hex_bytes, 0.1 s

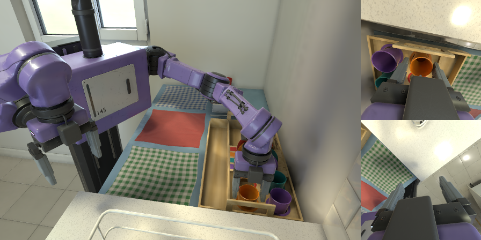R -236 338 364, 0 100 0, -65 0 -76, 94. L 176 511 418, -2 100 -9, -98 0 18, 63. Base. Camera 1405, -1 54 84, 100 2 0

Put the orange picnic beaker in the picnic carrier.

800800800800800800000800800800800800800474800800800
